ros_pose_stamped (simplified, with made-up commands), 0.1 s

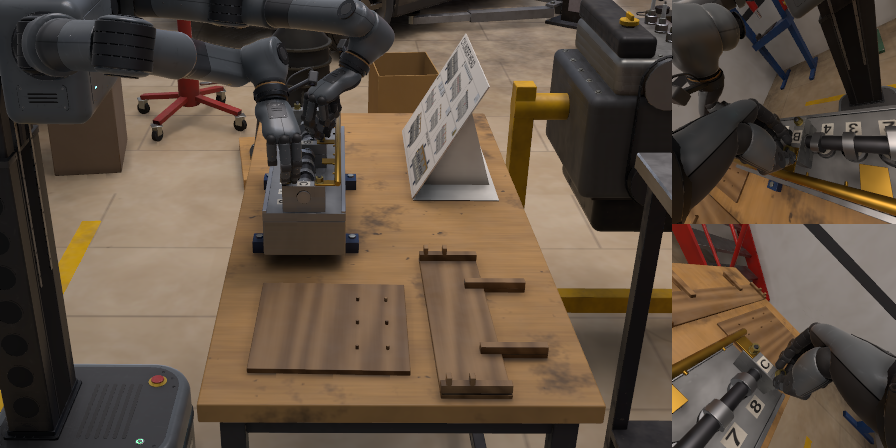R 522 -268 187, 2 -8 -100, 23 -97 8, 9, tips 16 34 123, 25 59 124, 6 59 125, -14 42 56. L 579 -60 192, -5 -5 -100, 79 61 -7, 9, tips 18 -34 124, 25 -60 124, 6 -57 123, -14 -43 56. Base. Camera 619 -1825 865, 0 89 -45, 100 1 0
right_pose: {position: {x: 0.5223, y: -0.2679, z: 0.1872}, orientation: {x: 0.993, y: 0.114, z: 0.005, w: 0.039}}
right_gripper: {position: 0.0085}
right_thumb: {thumb_x: 0.0165, thumb_y: 0.0337, thumb_z: 0.1234}
right_index: {index_x: 0.0246, index_y: 0.0587, index_z: 0.1241}
right_middle: {middle_x: 0.0056, middle_y: 0.0587, middle_z: 0.1246}
right_ring: {ring_x: -0.0135, ring_y: 0.0424, ring_z: 0.0563}
left_pose: {position: {x: 0.5789, y: -0.0605, z: 0.1922}, orientation: {x: -0.441, y: -0.897, z: 0.033, w: 0.013}}
left_gripper: {position: 0.0086}
left_thumb: {thumb_x: 0.0177, thumb_y: -0.0336, thumb_z: 0.1238}
left_index: {index_x: 0.0247, index_y: -0.0605, index_z: 0.1237}
left_middle: {middle_x: 0.0056, middle_y: -0.0569, middle_z: 0.1231}
left_ring: {ring_x: -0.0136, ring_y: -0.0429, ring_z: 0.0562}
base: {forward: 0.0000, left: 0.0000, turn_left: 0.000}

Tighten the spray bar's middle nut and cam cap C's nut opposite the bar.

right_pose: {position: {x: 0.5209, y: -0.2689, z: 0.1874}, orientation: {x: 0.983, y: 0.180, z: 0.004, w: 0.038}}
right_gripper: {position: 0.0142}
right_thumb: {thumb_x: 0.0165, thumb_y: 0.0301, thumb_z: 0.1234}
right_index: {index_x: 0.0251, index_y: 0.0626, index_z: 0.1240}
right_middle: {middle_x: 0.0056, middle_y: 0.0632, middle_z: 0.1246}
right_ring: {ring_x: -0.0135, ring_y: 0.0419, ring_z: 0.0582}
left_pose: {position: {x: 0.5784, y: -0.0600, z: 0.1930}, orientation: {x: -0.380, y: -0.924, z: 0.033, w: 0.010}}
left_gripper: {position: 0.0133}
left_thumb: {thumb_x: 0.0172, thumb_y: -0.0312, thumb_z: 0.1227}
left_index: {index_x: 0.0247, index_y: -0.0640, index_z: 0.1238}
left_middle: {middle_x: 0.0056, middle_y: -0.0619, middle_z: 0.1231}
left_ring: {ring_x: -0.0135, ring_y: -0.0424, ring_z: 0.0581}
base: {forward: -0.0001, left: 0.0000, turn_left: 0.001}
